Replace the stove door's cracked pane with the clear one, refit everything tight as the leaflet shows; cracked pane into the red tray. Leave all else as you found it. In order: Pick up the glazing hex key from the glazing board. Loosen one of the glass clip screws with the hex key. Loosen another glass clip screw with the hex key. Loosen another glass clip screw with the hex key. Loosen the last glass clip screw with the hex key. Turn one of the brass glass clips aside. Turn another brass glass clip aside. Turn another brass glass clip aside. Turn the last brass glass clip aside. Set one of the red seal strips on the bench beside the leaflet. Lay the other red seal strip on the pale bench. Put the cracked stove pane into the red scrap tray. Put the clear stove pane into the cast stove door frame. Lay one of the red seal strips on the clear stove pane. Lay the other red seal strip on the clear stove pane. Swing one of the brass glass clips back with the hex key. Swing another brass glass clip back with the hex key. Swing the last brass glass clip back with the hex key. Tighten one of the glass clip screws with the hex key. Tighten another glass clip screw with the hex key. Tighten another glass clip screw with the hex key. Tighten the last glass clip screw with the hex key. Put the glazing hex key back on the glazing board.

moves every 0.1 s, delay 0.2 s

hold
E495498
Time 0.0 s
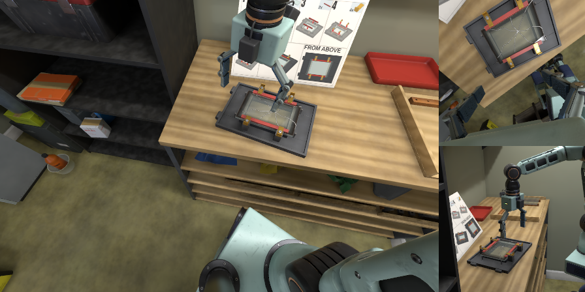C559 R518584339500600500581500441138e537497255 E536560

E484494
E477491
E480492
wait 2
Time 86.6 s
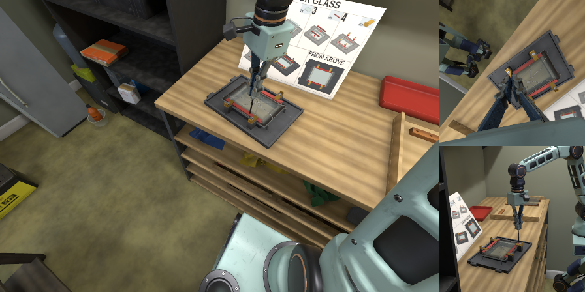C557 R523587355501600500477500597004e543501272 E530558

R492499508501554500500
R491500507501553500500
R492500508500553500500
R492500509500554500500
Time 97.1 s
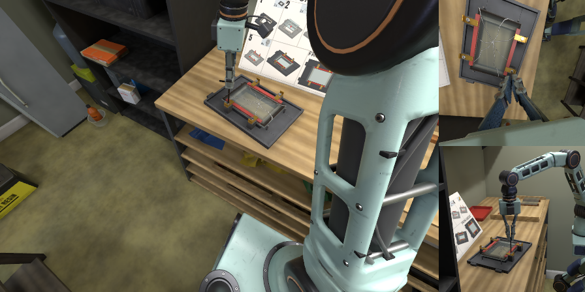C557 R508592371501600500490500401004e528508286 E530558

R499500501499448501500
R499500500500447501500
R499500499500446501500
R500500500499447501500
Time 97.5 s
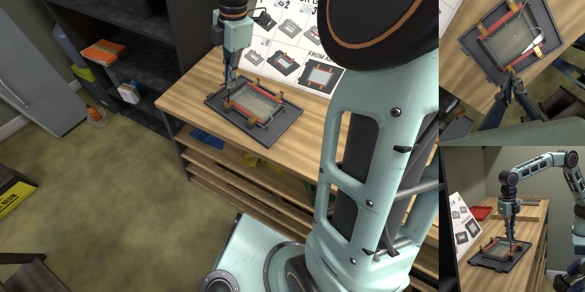C557 R508592371501600500563500422004e532509287 E530558

R500500500499448501500
R500500500499447501500
R499500499500448500500
R499501500499447500500
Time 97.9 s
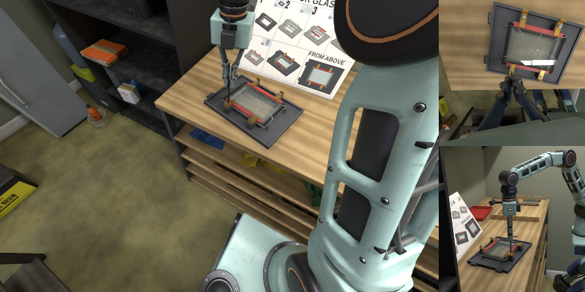C557 R508592371500600500600500490004e535509288 E530558

R499501500499446500500
R499501500499447500500
R500501499500448501500
R500501499500447501500
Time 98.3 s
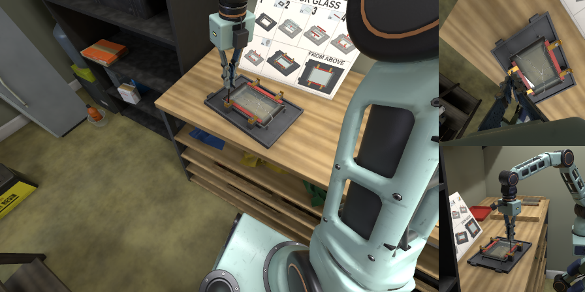C557 R507592371501600500576500564004e538510290 E530558

R500501500499447501500
R499501500499446500500
R499501500499447500500
R500501499500448501500
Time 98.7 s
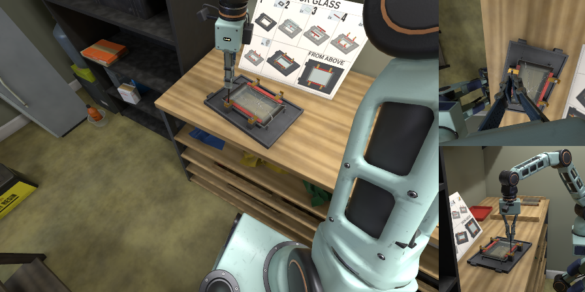C557 R507592371500600500507500600004e542510291 E530558

R500501499500447501500
R500501500499447501500
R499501500499446500500
R500501500499447501500
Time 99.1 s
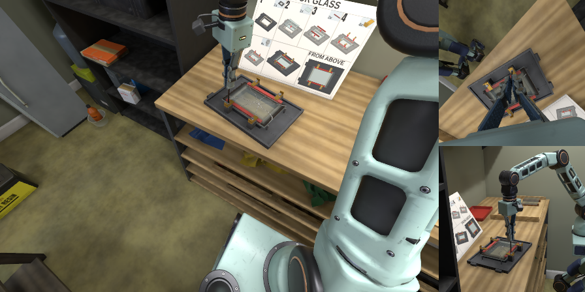C557 R507592371500600501433500575004e546511292 E530558

R500501499500446501500
R500501500499448501500
R500501500499451500500
R500501500499469501500
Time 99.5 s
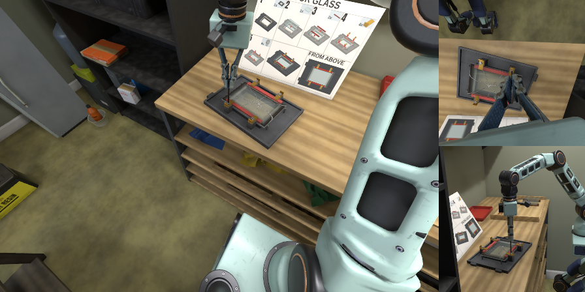C557 R507592371500600501400500504004e550513295 E530558

R500501500500489501500
hold
R499501500500500500500
R500500500
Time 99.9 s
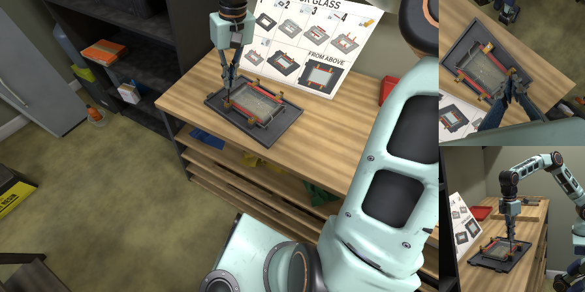C557 R507592371500600500405500468004e552514295 E530558

R500497500
R499493500500504500500
R499492500500523500500
R500497500500543500500
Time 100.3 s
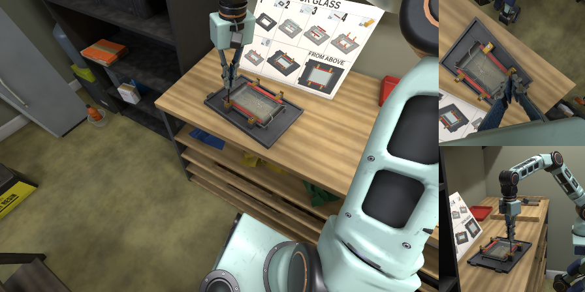C557 R507591370500600500405500468004e552514295 E530558

R500500501500552500500
R499500500501554499500
R499500500501555499500
R500500501500554500500
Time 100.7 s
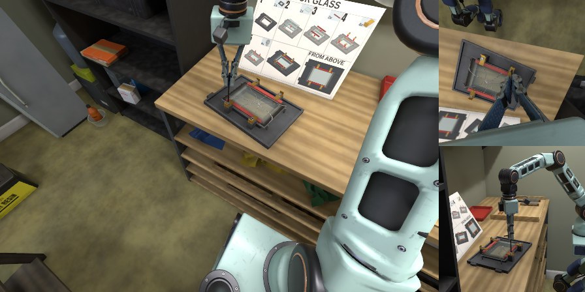C557 R507590371500600500405500530004e547512293 E530558

R501499502500554500500
R501500501500554500500
R499500500501554499500
R500500500501554499500
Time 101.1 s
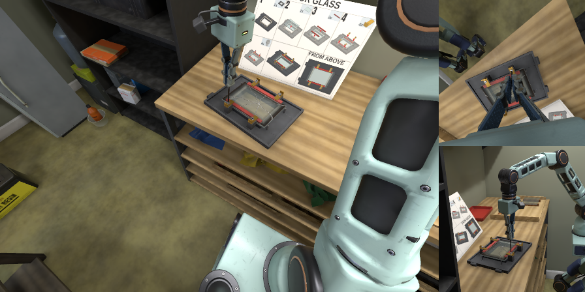C557 R507590371500600500457500590004e543511291 E530558

R501499500500555500500
R501500500500554500500
R501500501500555500500
R500500500501555500500
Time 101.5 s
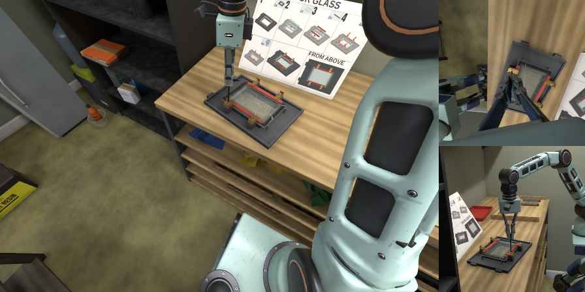C557 R507589371500600500536500593004e539510290 E530558

R500499500501554500500
R501499500500554500500
R501500500500554500500
R501500500500555500500
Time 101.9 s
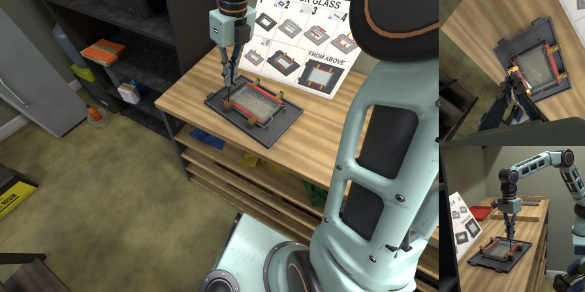C557 R507589371500600500593500538004e536509289 E530558

R500500499500555500500
R500500499500555500500
R500500500500555499500
R500500500500555499500
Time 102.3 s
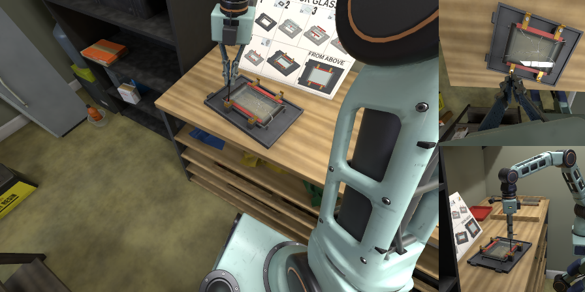C557 R508590371500600500591500458004e533508287 E530558

R500500500500554500500
R500500499501554500500
R500500498501554500500
R500500499500551500500
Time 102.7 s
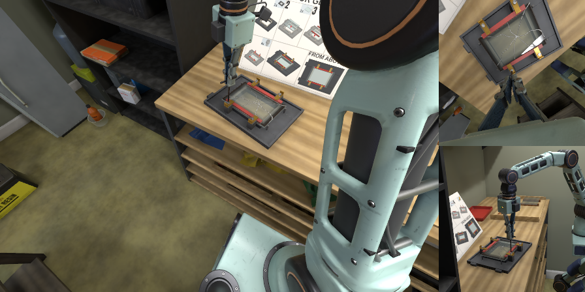C557 R508589371500600500532500405004e530508286 E530558

R500500500500531500500
R500500500500512500500
hold
hold
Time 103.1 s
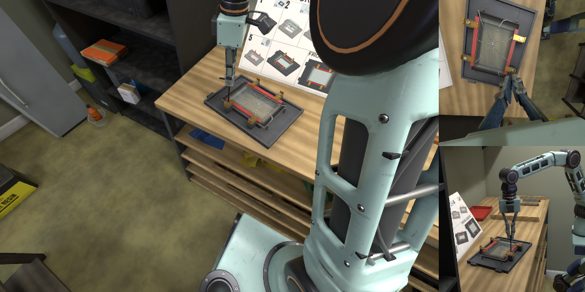C557 R507590371500600500474500404004e528508285 E530558

R500501500
R500503500
R500505500
R500506500500499500500
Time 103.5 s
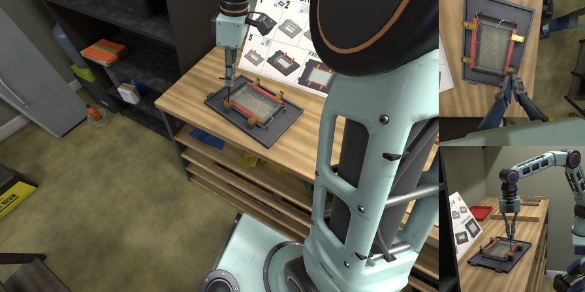C557 R508590371500600500473500404004e528508285 E530558

R500504501500493500500
R500502500500483500500
R500500500500467500500
R500500500500453500500
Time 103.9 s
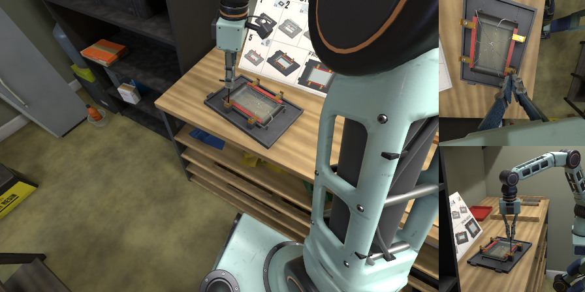C557 R508592371500600500480500402004e528508286 E530558

R499500501499447500500
R500500501499446501500
R500500501499446501500
R500500500500445501500
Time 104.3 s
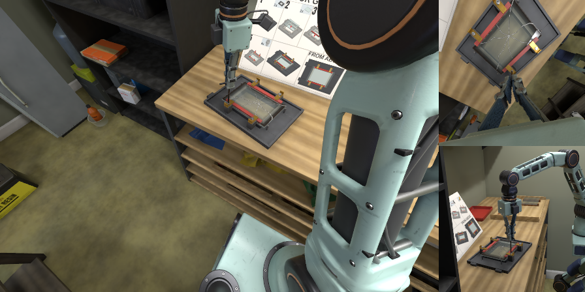C557 R508592371501600500547500412004e531509287 E530558

R499500500500445500500
R499500500499446500500
R500500500499446501500
R500500500499446501500
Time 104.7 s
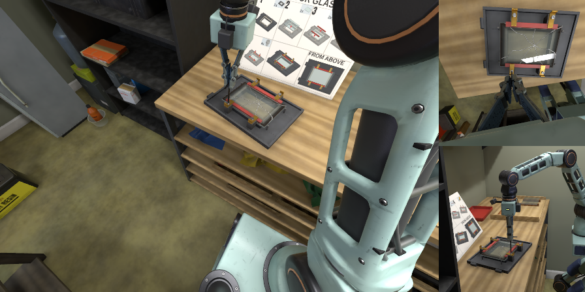C557 R507592371501600501597500475004e534509288 E530558

R500500500500446501500
R499500500499446500500
R499500500499446500500
R499500499500449500500
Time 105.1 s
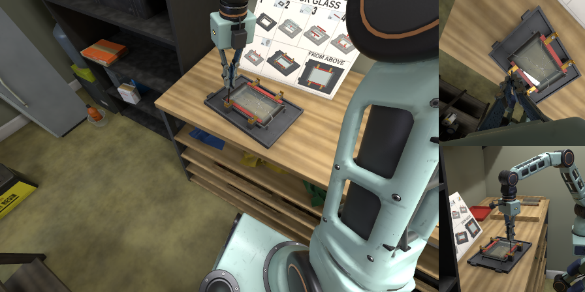C557 R507592371500600500585500553004e538509290 E530558

R500500500500468501500
hold
R500500500500499500500
hold
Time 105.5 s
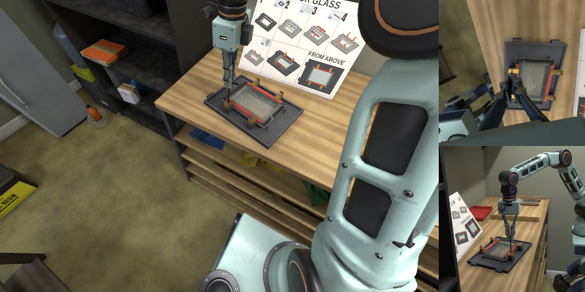C557 R507592371500600500542500591004e540510291 E530558

hold
R500496500
R500492500500503500500
R500493500500522500500
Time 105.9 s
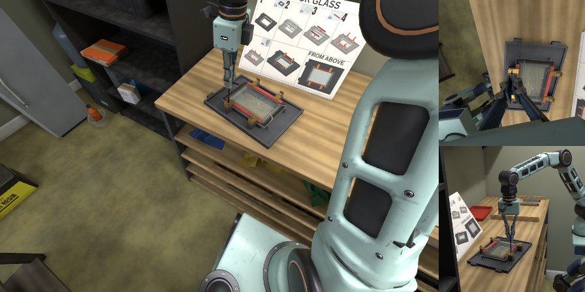C557 R507592371500600500542500591004e540510290 E530558

R501498500500542500500
R500500501500551499500
R500499501500554499500
R501499500501553500500
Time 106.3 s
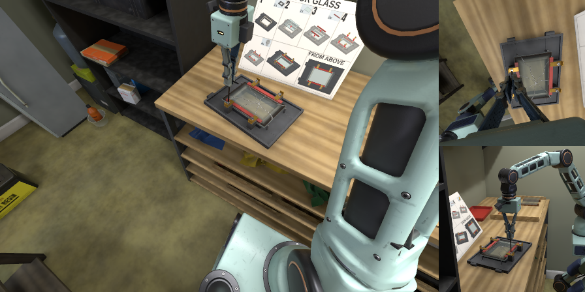C557 R508590371500600500575500566004e538509289 E530558

R501500499501554500500
R501500499500554500500
R500500500500554500500
R501500500500554500500
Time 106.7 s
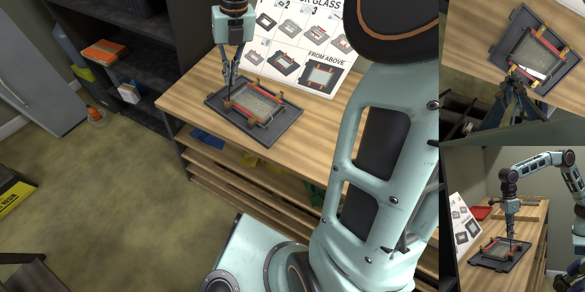C557 R507589371500600500600500492004e534509288 E530558

R501500500500553500500
R500500500500554500500
R499500499501554499500
R499500498501553499500
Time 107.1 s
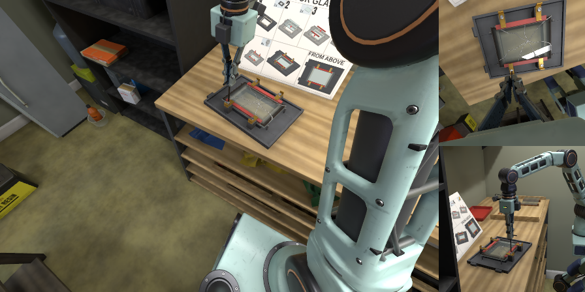C557 R508589371500600500563500423004e531508287 E530558

R500500499500553500500
R500499500500554500500
R500500500500550500500
R500500499500532500500
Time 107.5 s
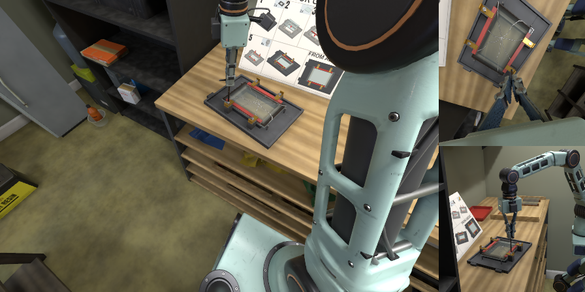C557 R508589371500600500488500401004e528508286 E530558

R501500500
hold
hold
R500502500
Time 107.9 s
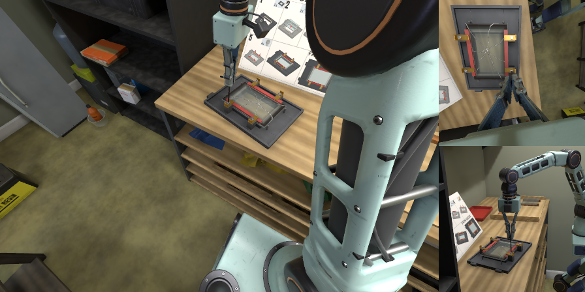C557 R508589371500600500452500412004e527508285 E530558

R500504500
R500506500
R500506500500499500500
R500503500500493500500
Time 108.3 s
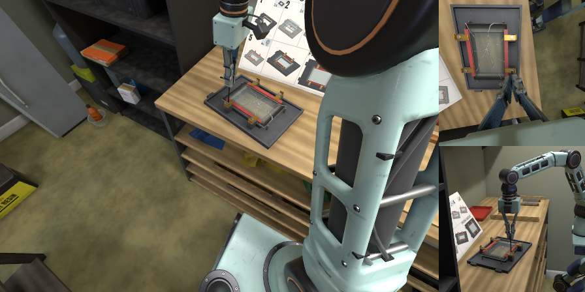C557 R508591371500600500452500412004e527508286 E530558

R500501500500484500500
R500500500500469500500
R500500500500456500500
R500500500499452500500
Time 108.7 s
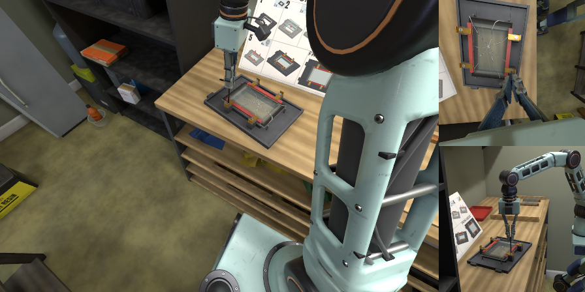C557 R508592371500600500477500403004e528508286 E530558

R500500500499451500500
R501500501499451501500
R500500501499451501500
R500500501499450500500
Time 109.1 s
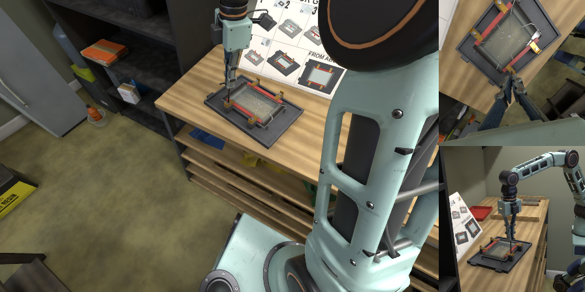C557 R508592371500600500547500412004e531508287 E530558

R500501500500451500500
R501501500500451501500
R501501500500454501500
R500501500499470500500
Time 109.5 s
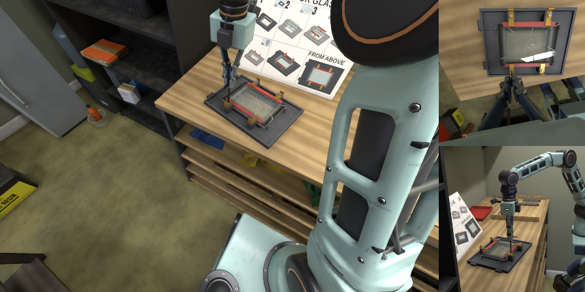C557 R508592371500600500595500467004e534509288 E530558

hold
hold
R500501500
R500501500500500499540
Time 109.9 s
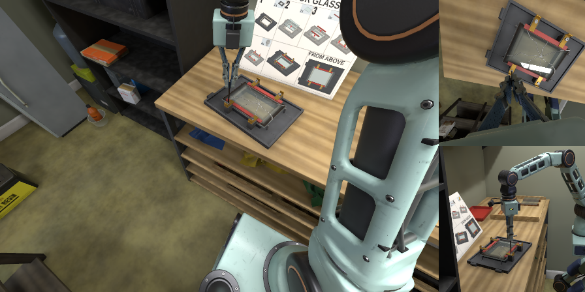C557 R508592371500600500600500493004e535509289 E530558

R500501500500500499540
R499500500500500500540
R500499500500500500531
hold
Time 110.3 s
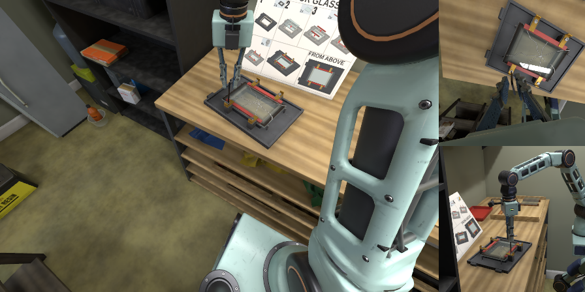C557 R508592371500600500600500493033e535509289 E530558

hold
R500501500500501500500
R499506499500508500500
R499512499500515500500
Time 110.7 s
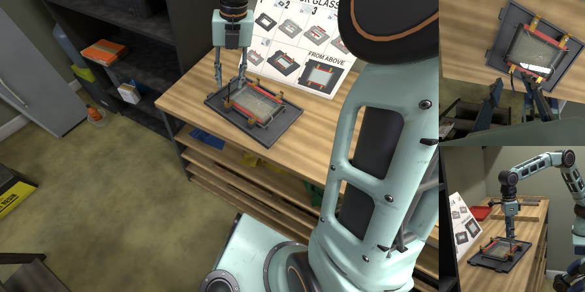C557 R508592371500600500600500493050e535509289 E530558

R499514499500518500500
R499514499500518500500
R499514499501518500500
R499514498501518500500
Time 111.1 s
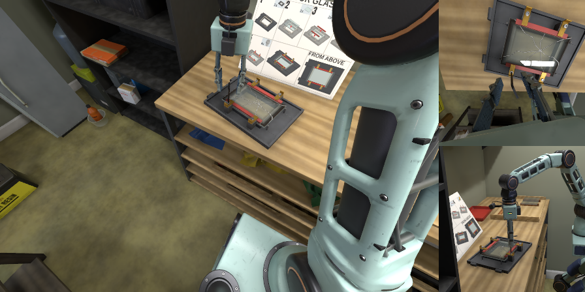C557 R507597371500600500595500469050e534509289 E530558

R499514499500519500500
R499514499500518500500
R500515499500518500500
R500514499500517500478
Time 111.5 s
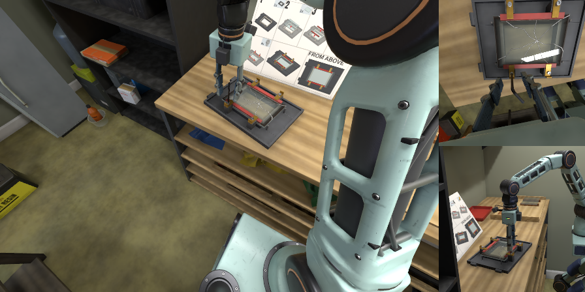C557 R507604370500600500583499444050e532510289 E530558

R499516499500511500500
R499516500
R500510500
hold
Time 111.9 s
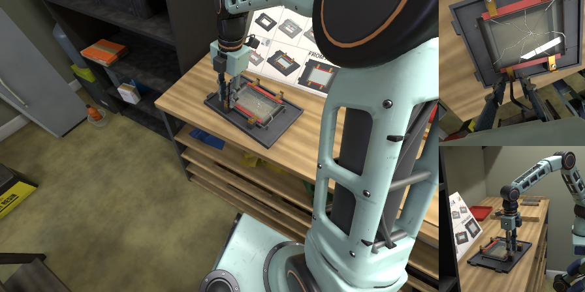C557 R507610370500600500572500431028e531511291 E530558

hold
R500500500500500500472
hold
hold
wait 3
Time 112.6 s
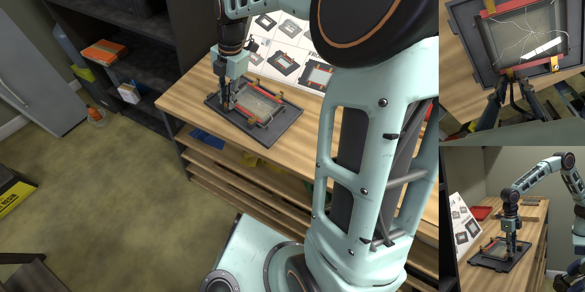C557 R507611370500600500572500431028e531511291 E530558

hold
hold
hold
R500498500
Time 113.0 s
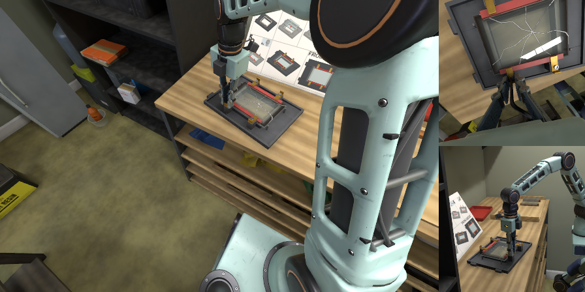C557 R507611370500600500572500431015e531511291 E530558

R500496500
hold
R500499500500497500500
R501499500500485500500
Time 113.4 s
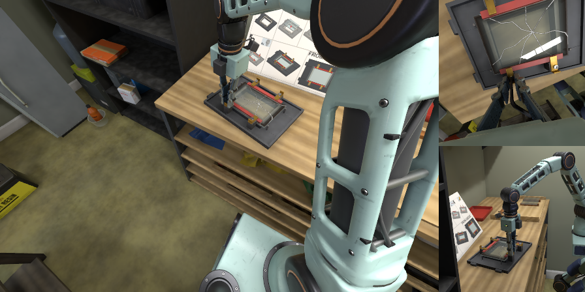C557 R507611370500600500572499431015e531511291 E530558

R501499499500474500500
R501499499500479500500
hold
hold
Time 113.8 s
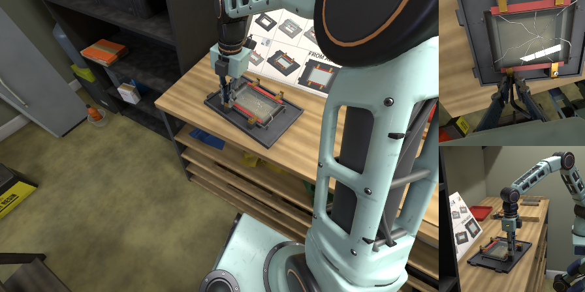C557 R507611370500600500587500451015e532511291 E530558

hold
R500500500
R500501500500497500500
R501501500500481500500
R502501499500464500500
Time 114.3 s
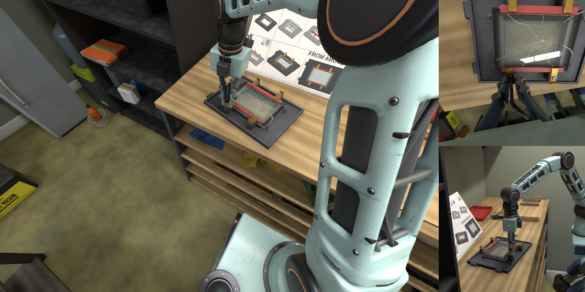C557 R507611370501600500589499454015e533511291 E530558

R502501499500456501500
R501501500499456500500
R501501501499455500500
R501501501499454500500
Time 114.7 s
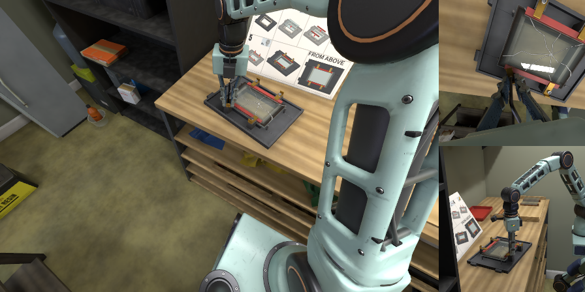C557 R508611370500600501600500504015e536511292 E530558

R502501500500455500500
R501501501500459500500
R500501501499474500500
R501501501499490500535
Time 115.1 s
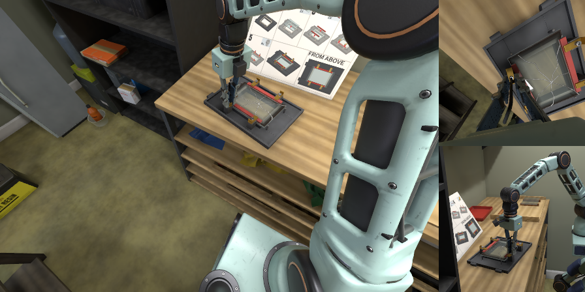C557 R508611370501600501575499566015e540512293 E530558

R500501500
hold
hold
hold
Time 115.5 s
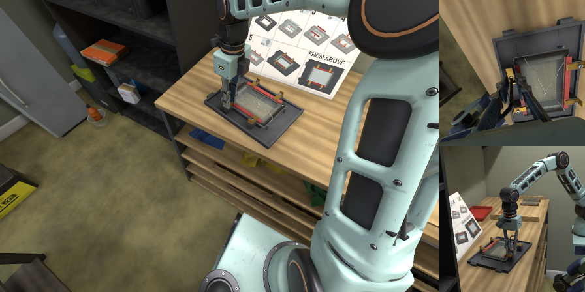C557 R508611370500600500563500577032e541512294 E530558

hold
R500497500
R500482500
R500465500
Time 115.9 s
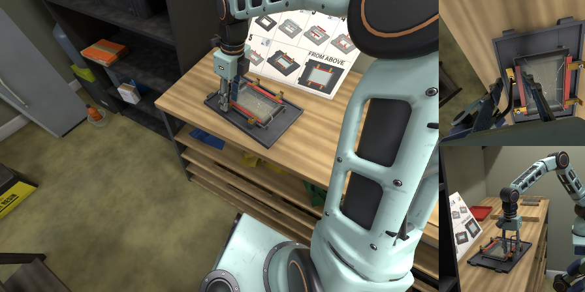C557 R508611370501600500564500577050e541512293 E530558

R500457500
R500457500
R499458500
R501459498500504500478
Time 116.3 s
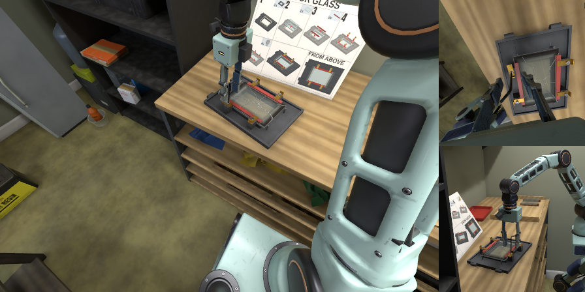C557 R508596370500600500564500577050e540509289 E530558

R508463491500523500500
R516470484500543500500
R519481480500553500500
R518494481500553500500
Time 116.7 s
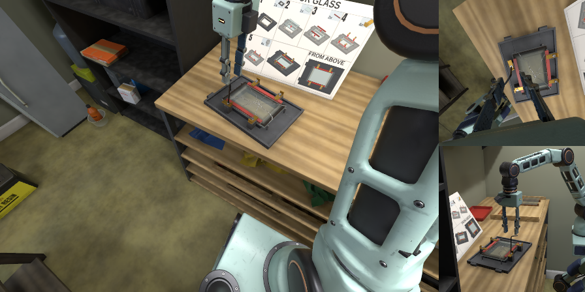C557 R511579368500600500580500560031e540505283 E530558

R518508482500547500500
R517520483499540500500
R517534483499538500500
R516545484500537499500
